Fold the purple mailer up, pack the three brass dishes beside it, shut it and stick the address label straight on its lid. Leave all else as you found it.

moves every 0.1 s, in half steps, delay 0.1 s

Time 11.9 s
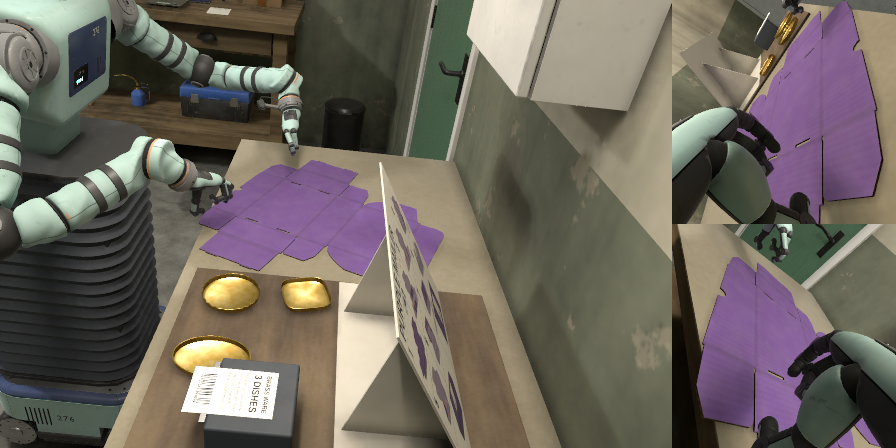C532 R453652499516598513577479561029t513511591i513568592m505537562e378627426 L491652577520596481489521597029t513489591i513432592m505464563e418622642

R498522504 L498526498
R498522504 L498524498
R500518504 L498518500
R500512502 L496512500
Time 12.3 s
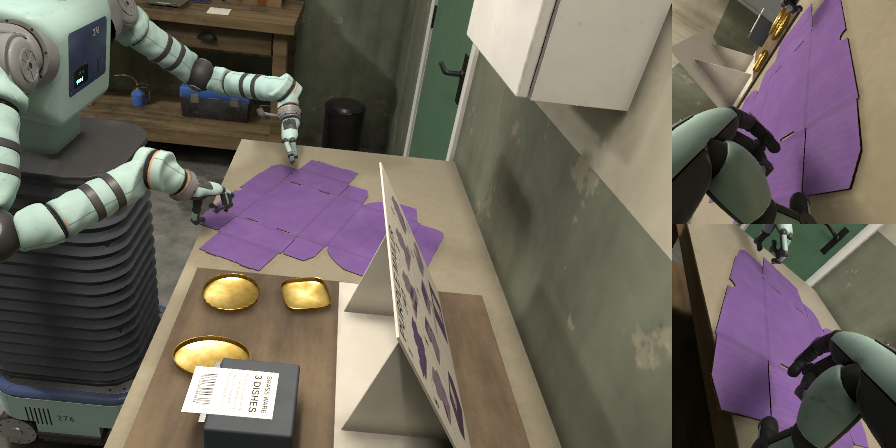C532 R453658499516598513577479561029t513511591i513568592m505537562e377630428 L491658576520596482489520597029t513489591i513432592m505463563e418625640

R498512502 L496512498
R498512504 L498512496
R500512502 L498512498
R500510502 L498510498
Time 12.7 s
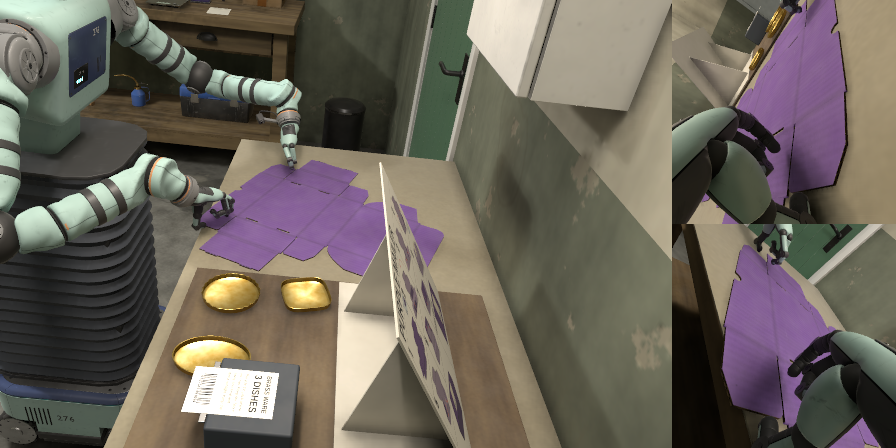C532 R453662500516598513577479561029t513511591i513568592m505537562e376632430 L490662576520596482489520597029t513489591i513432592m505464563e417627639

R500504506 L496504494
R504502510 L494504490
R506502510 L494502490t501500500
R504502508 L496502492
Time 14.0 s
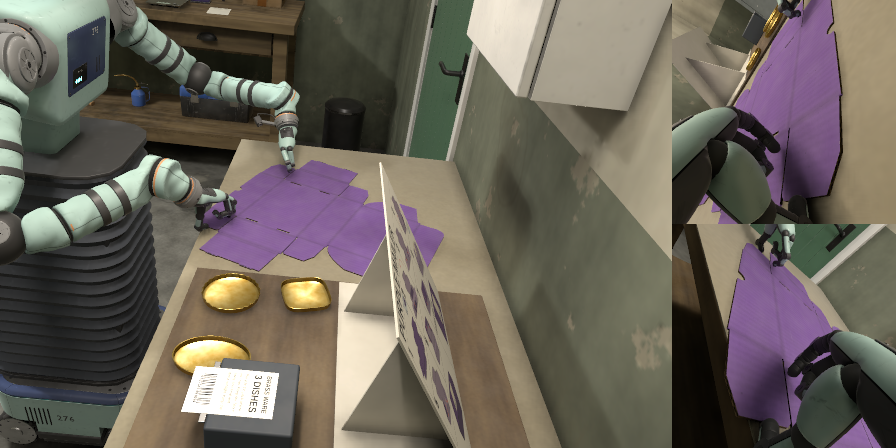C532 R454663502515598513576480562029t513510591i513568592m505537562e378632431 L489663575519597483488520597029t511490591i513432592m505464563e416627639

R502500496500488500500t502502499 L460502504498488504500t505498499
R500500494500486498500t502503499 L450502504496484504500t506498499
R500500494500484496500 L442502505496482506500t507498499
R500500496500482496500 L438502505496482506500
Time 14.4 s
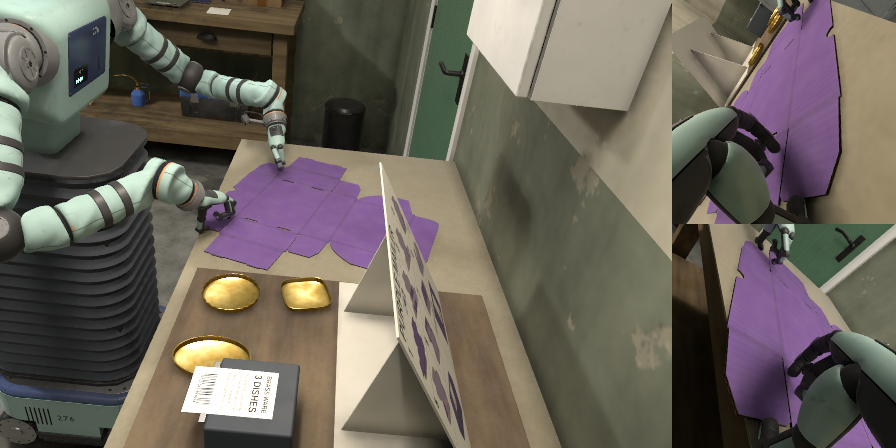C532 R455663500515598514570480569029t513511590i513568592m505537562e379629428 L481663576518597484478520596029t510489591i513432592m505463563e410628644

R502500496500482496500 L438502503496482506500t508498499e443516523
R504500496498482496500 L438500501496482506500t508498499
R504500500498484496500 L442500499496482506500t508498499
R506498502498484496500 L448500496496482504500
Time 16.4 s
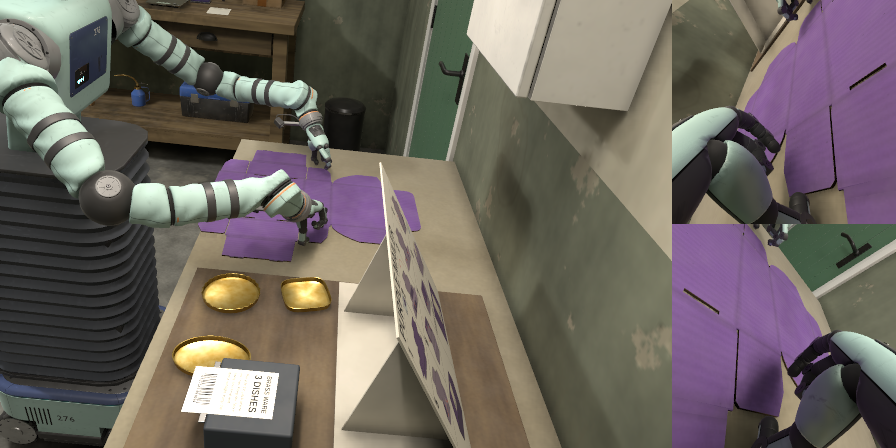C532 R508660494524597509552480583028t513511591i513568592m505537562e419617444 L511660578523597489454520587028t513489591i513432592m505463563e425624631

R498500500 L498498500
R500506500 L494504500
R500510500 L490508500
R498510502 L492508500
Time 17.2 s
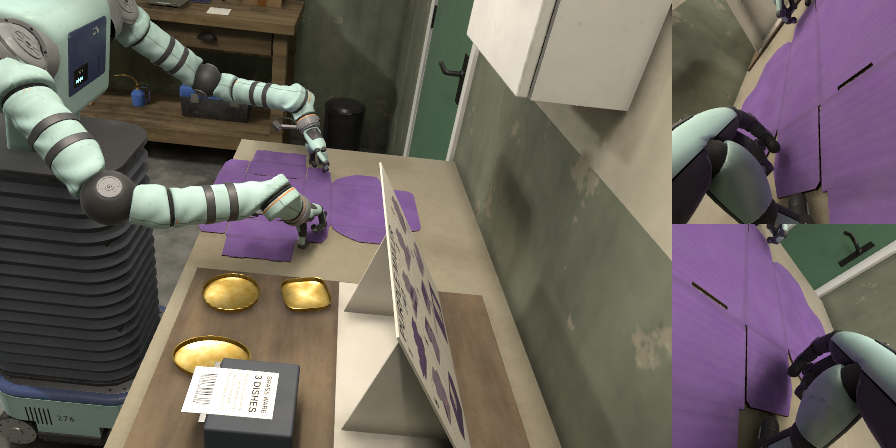C532 R508663495524597508552480583028t512511591i513568592m505537562e419618446 L510663578523597490454520587028t512489591i513432592m505463563e424625631

R500500510 L500500490
Lt501500500
Rt501501499
R498502504t501501499
hold
Rt502501499 B499500500
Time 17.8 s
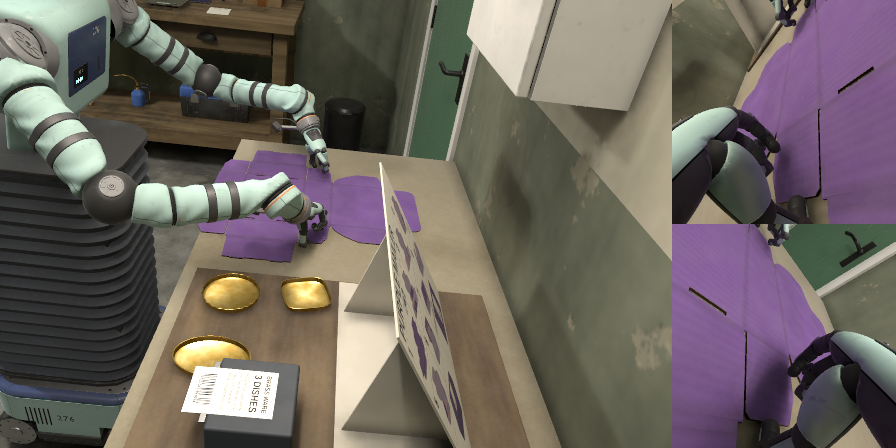C532 R508663496524597508552480583029t512511591i513568592m505537562e419618447 L510663576523597490454520587029t511490591i513432592m505463563e424625630

Lt502499499 B490500500
Lt503499499 B476501500
Rt504500500 B464501500
Rt507499500 Lt507500500 B459501500
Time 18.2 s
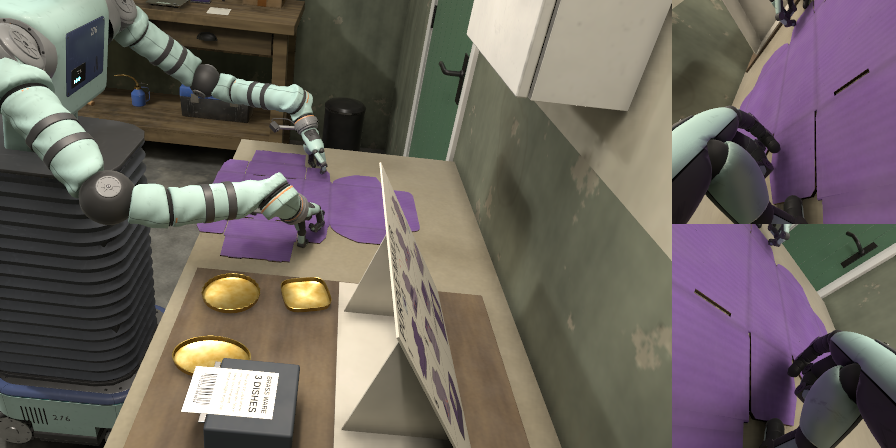C532 R503663496523597508552481583027t508513590i513568592m505537562e410618447 L505663577522597490454519587027t508488590i513432592m505463563e415625631

Rt508499500 Lt508500500 B464500500
B479500500
Lt505499499
Rt504501499
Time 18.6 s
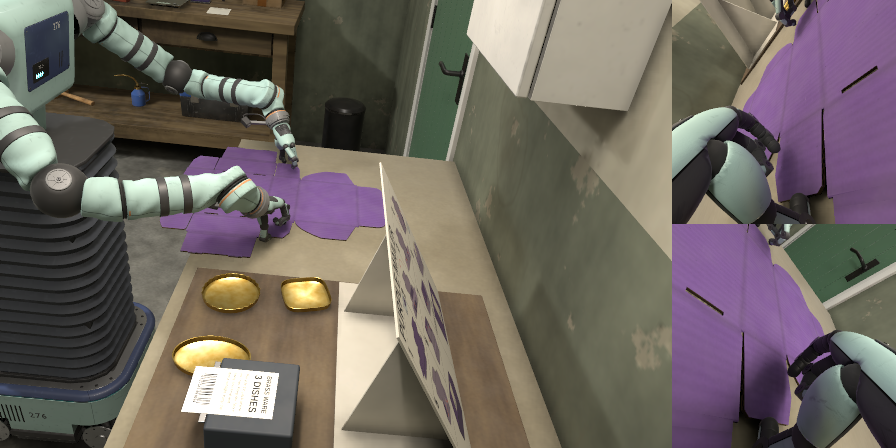C532 R487662497525597508552480583029t513510591i513568592m505537562e400619448 L488662578524597490455520587029t514490591i513432592m505463563e405625631

hold
hold
Rt502502499 Lt501498499
Rt502502499
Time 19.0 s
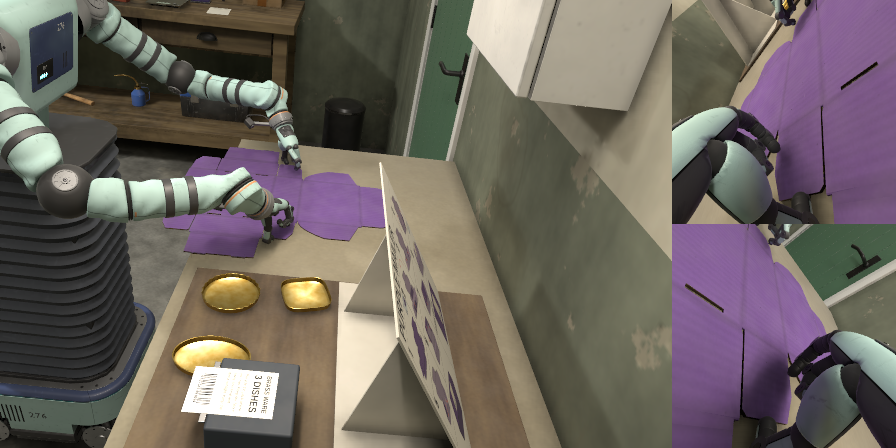C532 R489663497524597508552481583029t514510591i513568592m505537562e401618448 L491663578523597490454519587029t514490591i513432592m505463563e405625631

Lt502498499
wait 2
L500502494
R500500508 L502502494498498500500
R500496508 L502496494
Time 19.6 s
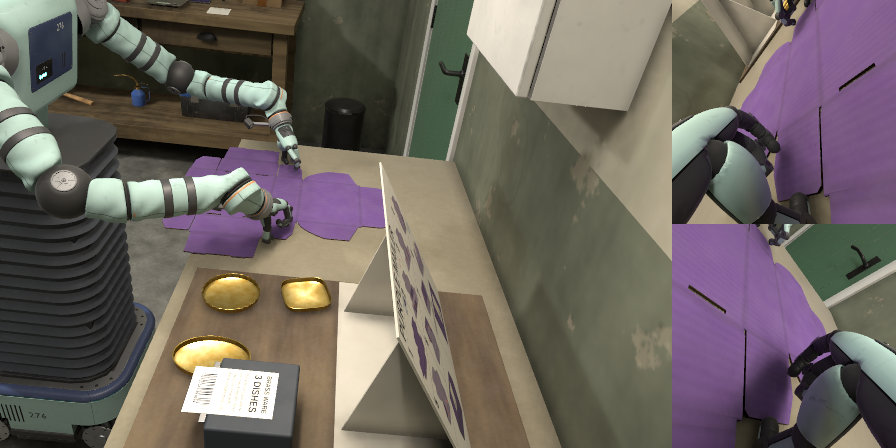C532 R489663497524597508552480583029t513511591i513568592m505537562e400618448 L491663578523597490454520587029t513489591i513432592m505463563e405625631

R500490508 L500490494t502498499
R498480510t503502499 L498480492500498498500
R497468512 L496470490
R495460516 L495462484t503497498
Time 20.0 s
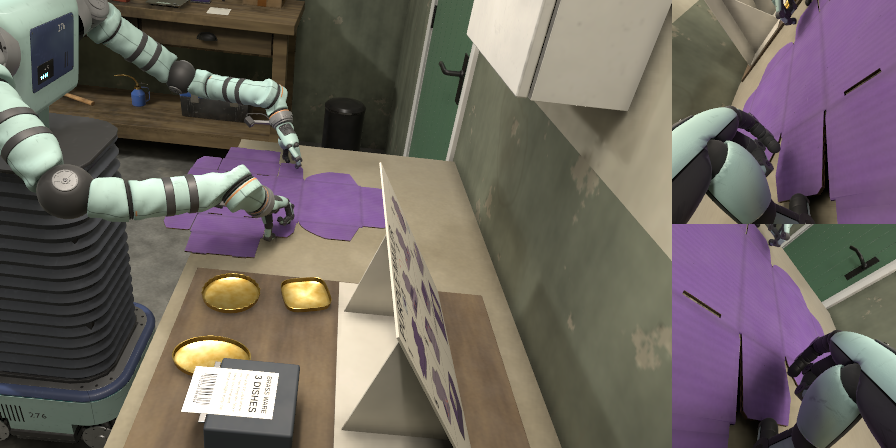C532 R490661497524597508552480583030t513510591i513568592m505537562e401618447 L492660578523597491454520586029t512490591i513432592m505463563e405624632

R497458520t504503498 L497458478498500500500
R499462526 L497462474
R499468526 L497468474
R500480504t504502499 L500482494
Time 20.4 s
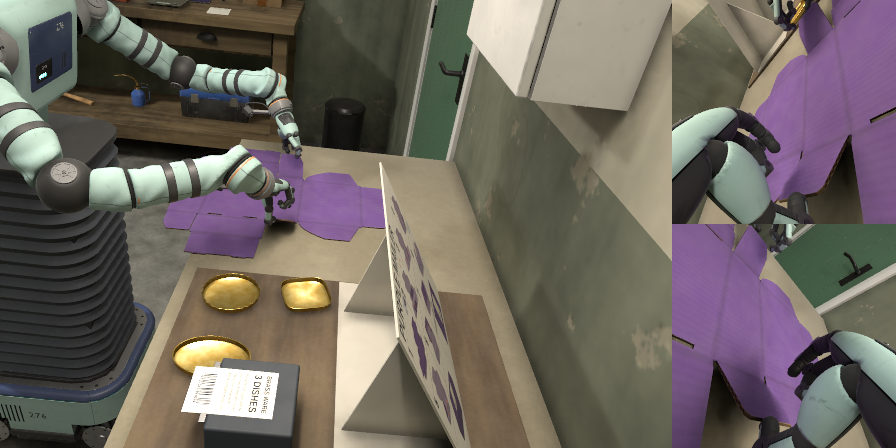C532 R489652501524597508552480583028t513512590i513568592m505537562e402614446 L491652575524597490454520586027t512488590i513432592m505463563e407622632

R499496480 L501496518t504499499
R496524464 L500522536t502501500
R494546462500500498500t499499500 L498548538t498502501
R495550486t497498501 L497550516t497503501
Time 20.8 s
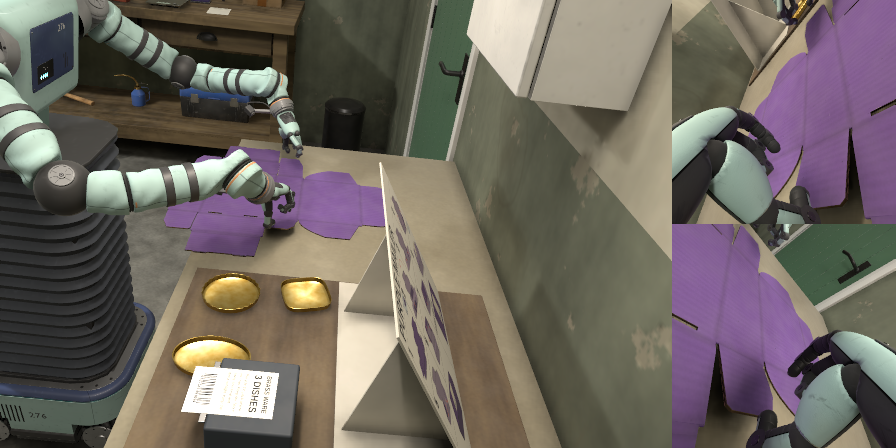C532 R489655496524597509552480583026t517513590i513568592m505537562e401614445 L492655579523597490454520586026t516486590i513432592m505463563e406622634

R499538512 L498538490
R499518526 L497518474
R499498530t499499500 L496496468
R497478526 L497478474500500500500
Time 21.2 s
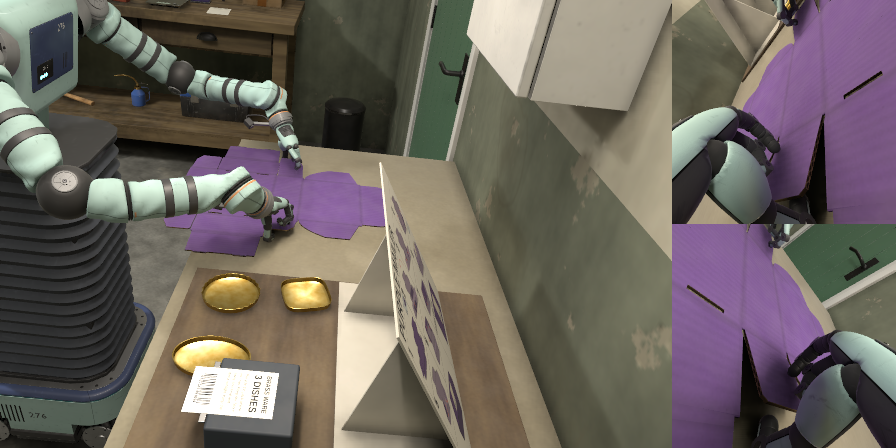C532 R489662498524597509552480583028t514512591i513568592m505537562e400618448 L491662577523597490454520586028t513489591i513432592m505463563e405625631

R497464516 L497466484
R497454514504500500500 L495456486496500500500
R497450522510498498500 L495450478492502498500
R498454532512498495500 L497452470490502496500
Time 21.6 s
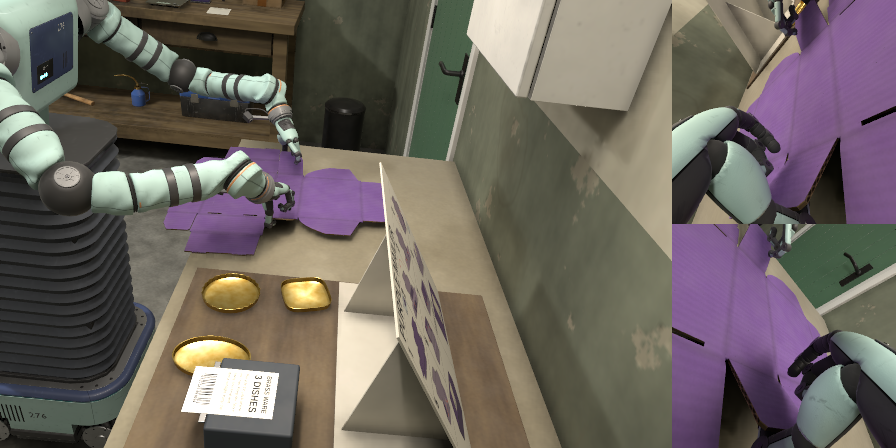C532 R489655503525596511552478583029t513511591i513568592m505537562e402616448 L491655572523596488454522586029t513489591i513432592m505463563e407623631

R498460540512498495500 L496458460488502495500
R498470548510498496500 L496470452488502495500
R499480554512500493500 L495480446488500495500
R499492556512504493500t499500500 L495492444488496495500
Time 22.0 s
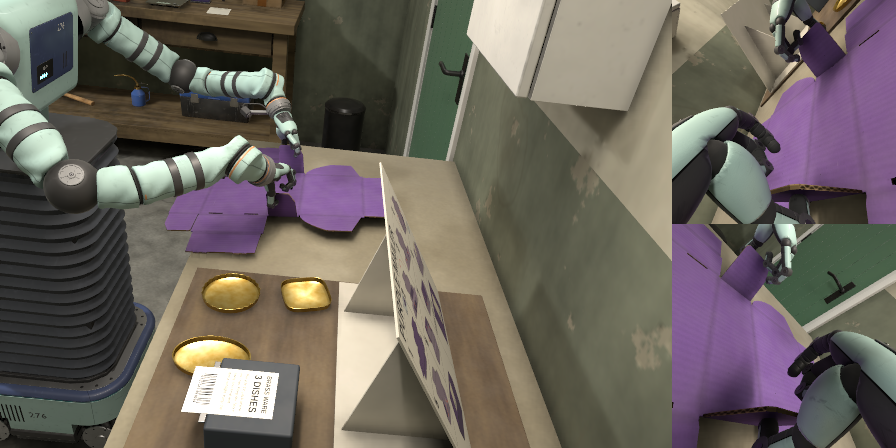C532 R490647514529594520550467580029t513511591i513568592m505537562e403617451 L491647561527594478456532584029t513489591i513432592m505463563e408624627

R499504554512506493500 L495506446488492495500
R500518544512510493500t500501500 L496518454488490495500
R500530534510514496500 L498528466490486496500
R499534522506514498500 L499534480494486498500t501499500
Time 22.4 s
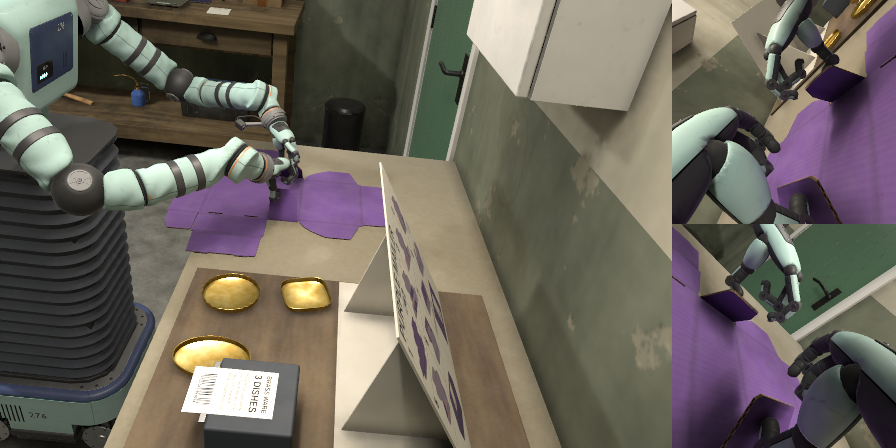C532 R490650523533591525553460575028t512511591i513568592m505537562e403621455 L491650552531591473452540578029t513489591i513432592m505463563e407627622

R498532510502512500500 L500534490498488498500
R500526504500510500500 L498526496500490500500
R498518502500508500500 L498518498500492500500
R498510500
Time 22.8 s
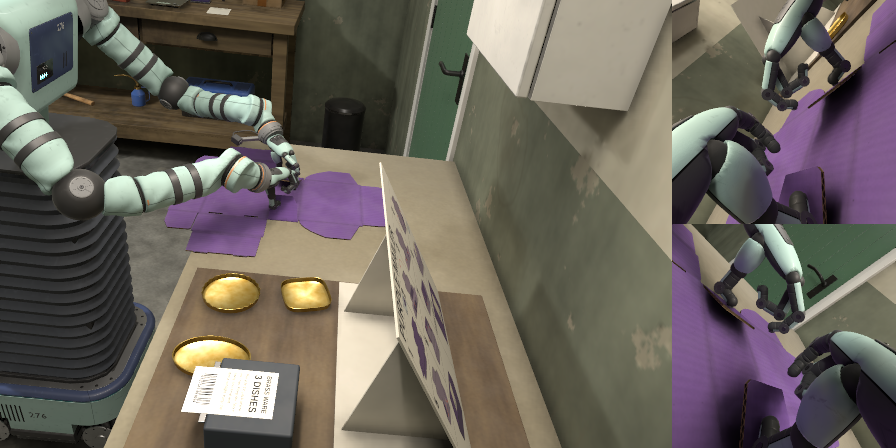C532 R491657526536590524559458569028t513512591i513568592m505537562e401626459 L491657549534590474446541573028t513488591i513432592m505463563e404632618

R498494500t500499500 L498494500
R498460500 L498462502
R498426498 L498428504t499501500e512486505
R494412494 L494410506
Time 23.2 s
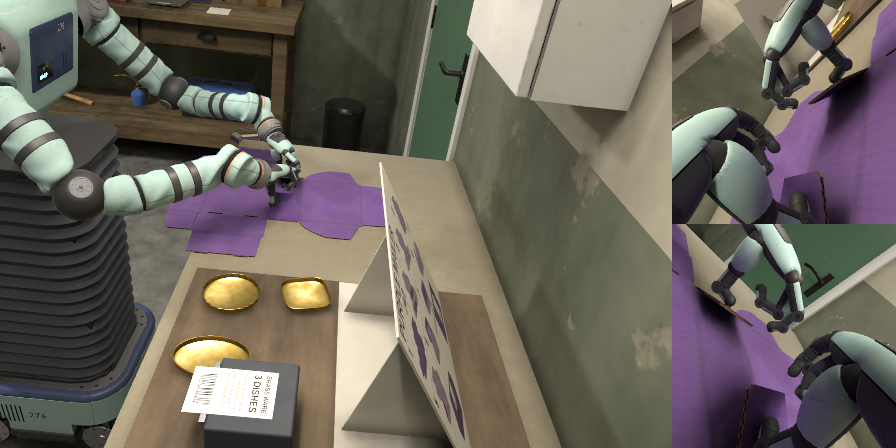C532 R491650525536590523560458569029t513511591i513568592m505537562e401624458 L491650550534590474445542572028t513488591i513432592m505463563e404631618

R490414494 L490412506t500501500
R492444496 L492446504
L496482500
hold
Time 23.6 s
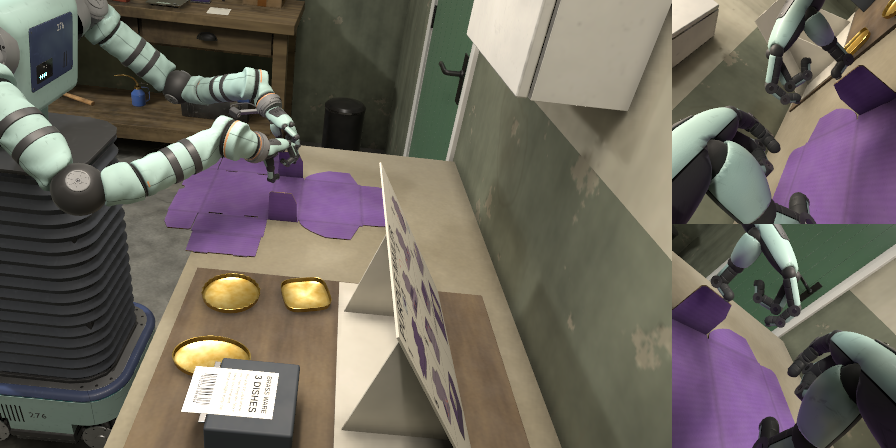C532 R489639524536590523560458569029t513511591i513568592m505537562e403621455 L490638551534590474445542572029t513489591i513432592m505463563e406628621

hold
hold
hold
R496494500
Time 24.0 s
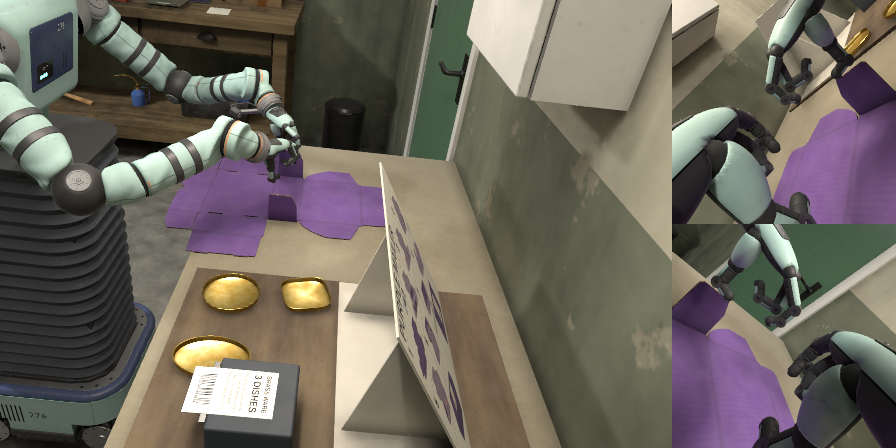C532 R490639524536590524560458569029t513511591i513568592m505537562e403620455 L490638550534590474445542572029t513489591i513432592m505463563e407628621

hold
hold
hold
R482498505494488504500t500496503i500505504 L468490506498492500500
R464500510486474511500t500491509i500511510 L434488511496480502500
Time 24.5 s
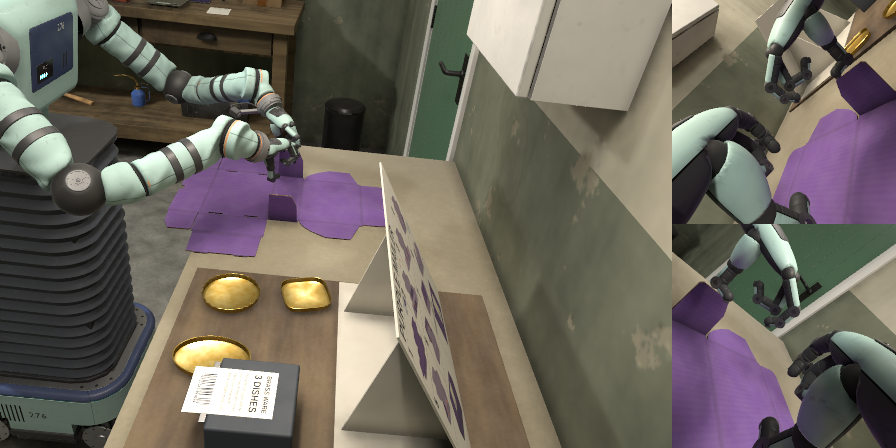C532 R489639525535591523559459570029t513511591i513568592m505537562e403619454 L489638551534590474444542572029t513489591i513432592m505463563e405630622

R449502514479464517500t500487513i500516513 L402498511496472502500e424562502
R441510517473454521500t499483509i500515508 L378512510494466504500e397578485
R445528517471448523500t502487505 L370528508494462504500
R457544514471450523500t501491500i501504499 L372538504494460504500
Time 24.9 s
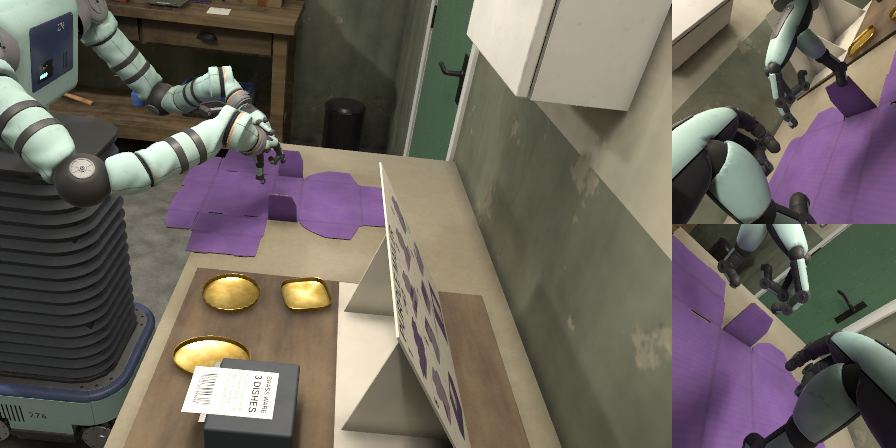C532 R478641527517597515539480590053t512495603i512586604m505537562e408612454 L467640553538590479429543556029t513489591i513432592m505463563e383645620

R473556513475456521500t500496500 L372542504494460504500e362550469
R484562511481464517500 L374546504496462504500e369528488
R490554506488480509500 L384558502496470504500e372514498
R492538504494494502500 L400572497496478502500e382502502
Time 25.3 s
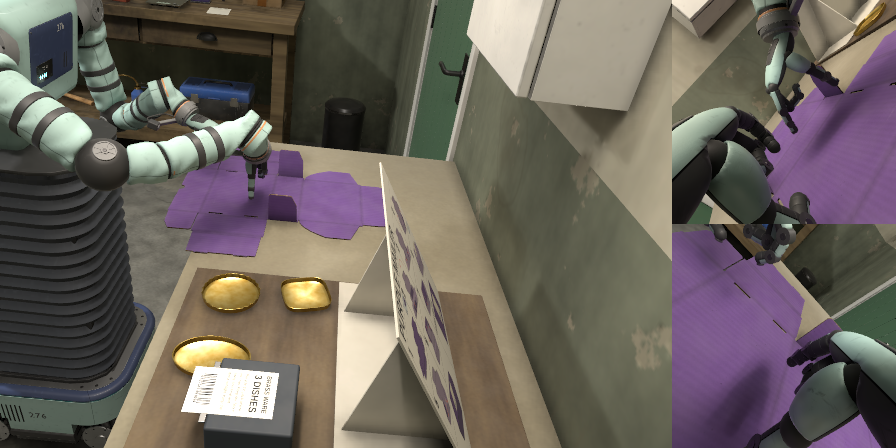C532 R472653529501600502513498599061t513489603i513589604m505537562e413610462 L443649554540590486416543534029t513489591i513432592m505463563e360652616

R494528500 L438574495
R498524498 L478566495
R500522500 L500540498
R500518502 L508514500
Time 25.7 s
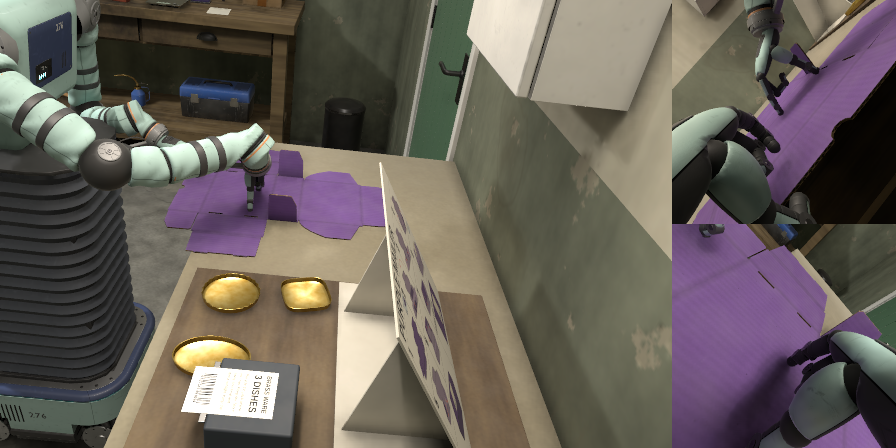C532 R471661530500600500510500599062t513489603i513589603m505537562e412613465 L429665553541591488413542525029t513489591i513432592m505463563e342652618

R498518500i499500500 L522502501
L534496500
Rt501502501 L526488501
L510480502
